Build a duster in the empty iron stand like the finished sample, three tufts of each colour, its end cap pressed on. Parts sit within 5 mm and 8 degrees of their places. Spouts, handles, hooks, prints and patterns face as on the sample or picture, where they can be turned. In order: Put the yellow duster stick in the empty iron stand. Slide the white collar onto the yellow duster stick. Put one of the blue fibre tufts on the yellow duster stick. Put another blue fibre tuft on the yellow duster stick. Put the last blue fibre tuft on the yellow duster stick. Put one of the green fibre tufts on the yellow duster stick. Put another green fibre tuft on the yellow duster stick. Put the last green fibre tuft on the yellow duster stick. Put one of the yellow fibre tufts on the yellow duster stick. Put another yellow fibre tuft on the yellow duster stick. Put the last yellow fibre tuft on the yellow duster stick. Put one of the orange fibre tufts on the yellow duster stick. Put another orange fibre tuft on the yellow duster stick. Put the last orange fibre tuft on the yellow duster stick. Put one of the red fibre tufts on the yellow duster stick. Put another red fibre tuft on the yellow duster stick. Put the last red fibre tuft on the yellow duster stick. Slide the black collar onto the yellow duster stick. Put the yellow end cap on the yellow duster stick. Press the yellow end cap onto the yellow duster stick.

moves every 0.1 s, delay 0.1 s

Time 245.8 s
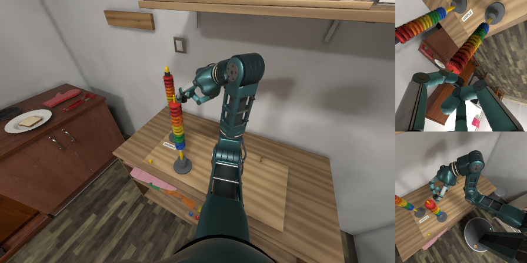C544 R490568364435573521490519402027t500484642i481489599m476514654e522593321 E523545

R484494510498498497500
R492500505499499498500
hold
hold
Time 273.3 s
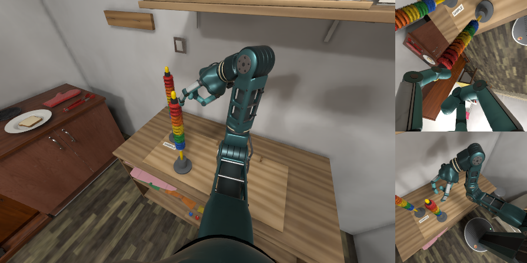C544 R495569359435576509502513401042t500470645i481489599m469518653e528592320 E523545

hold
hold
Rt500482507i528516541m484509500
Rt500477507i557533552
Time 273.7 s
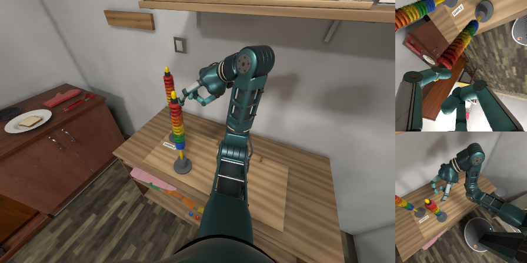C544 R495569359435576508502513401042t500470645i481489599m469518653e527592320 E523545

Ri554531543
Ri541523516
Ri523513504
hold
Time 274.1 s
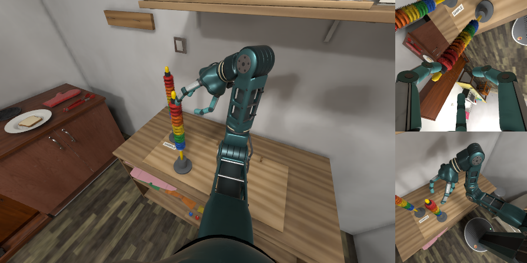C544 R495569359435576508502513401079t500447652i534519650m454526653e528592320 E523545

hold
hold
hold
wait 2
R506501500500502501500
